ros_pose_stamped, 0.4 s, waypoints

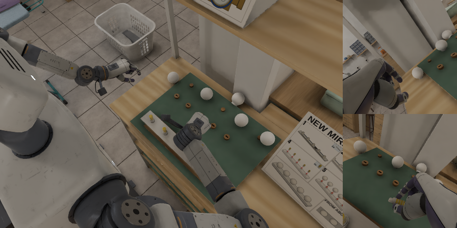R 458 19 76, 0 29 -96, 98 18 5, 3, tips 15 33 124, 16 59 125, 6 44 66, -10 42 59, -22 41 53. L 438 351 135, 46 -10 -88, -87 18 -47, 14, tips 15 -27 124, 15 -68 125, 6 -44 74, -10 -40 66, -21 -39 59. Base. Camera 135 -373 1022, 27 45 -85, 74 -67 -12
right_pose: {position: {x: 0.4582, y: 0.0191, z: 0.0758}, orientation: {x: -0.629, y: -0.763, z: -0.114, w: 0.095}}
right_gripper: {position: 0.0029}
right_thumb: {thumb_x: 0.0151, thumb_y: 0.0335, thumb_z: 0.1244}
right_index: {index_x: 0.0158, index_y: 0.0586, index_z: 0.1253}
right_middle: {middle_x: 0.0065, middle_y: 0.0440, middle_z: 0.0657}
right_ring: {ring_x: -0.0104, ring_y: 0.0420, ring_z: 0.0587}
right_little: {little_x: -0.0219, little_y: 0.0410, little_z: 0.0530}
left_pose: {position: {x: 0.4379, y: 0.3511, z: 0.1355}, orientation: {x: -0.614, y: 0.752, z: -0.187, w: 0.152}}
left_gripper: {position: 0.0135}
left_thumb: {thumb_x: 0.0153, thumb_y: -0.0271, thumb_z: 0.1244}
left_index: {index_x: 0.0154, index_y: -0.0675, index_z: 0.1252}
left_middle: {middle_x: 0.0062, middle_y: -0.0438, middle_z: 0.0736}
left_ring: {ring_x: -0.0098, ring_y: -0.0401, ring_z: 0.0656}
left_little: {little_x: -0.0214, little_y: -0.0387, little_z: 0.0595}
base: {forward: 0.0000, left: 0.0000, turn_left: 0.000}

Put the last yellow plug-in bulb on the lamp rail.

right_pose: {position: {x: 0.4446, y: 0.0173, z: 0.0875}, orientation: {x: -0.488, y: -0.872, z: -0.042, w: 0.011}}
right_gripper: {position: 0.0000}
right_thumb: {thumb_x: 0.0153, thumb_y: 0.0402, thumb_z: 0.1233}
right_index: {index_x: 0.0161, index_y: 0.0534, index_z: 0.1239}
right_middle: {middle_x: 0.0064, middle_y: 0.0439, middle_z: 0.0659}
right_ring: {ring_x: -0.0105, ring_y: 0.0421, ring_z: 0.0587}
right_little: {little_x: -0.0216, little_y: 0.0411, little_z: 0.0529}
left_pose: {position: {x: 0.4377, y: 0.3513, z: 0.1356}, orientation: {x: -0.614, y: 0.752, z: -0.187, w: 0.152}}
left_gripper: {position: 0.0138}
left_thumb: {thumb_x: 0.0146, thumb_y: -0.0272, thumb_z: 0.1244}
left_index: {index_x: 0.0154, index_y: -0.0672, index_z: 0.1252}
left_middle: {middle_x: 0.0061, middle_y: -0.0442, middle_z: 0.0730}
left_ring: {ring_x: -0.0098, ring_y: -0.0408, ring_z: 0.0649}
left_little: {little_x: -0.0210, little_y: -0.0387, little_z: 0.0590}
base: {forward: 0.0000, left: -0.0006, turn_left: 0.000}
